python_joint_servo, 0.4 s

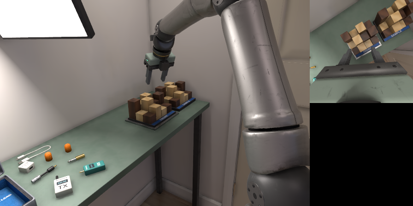R joints 41 25 10 85 -1 46 -8, 576 -344 198, 38 -18 -91, -42 -91 0, 60. Torso joints 365. Base. Camera 19 384 462, 57 -73 -37, -80 -60 -5
arm.servo_j([0.721, 0.431, 0.174, 1.484, -0.012, 0.799, -0.139])
arm.gripper.move(0.060)
torso.move(0.365)
base.move(0.000, 0.000, 0.000)

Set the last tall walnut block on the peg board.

finish()
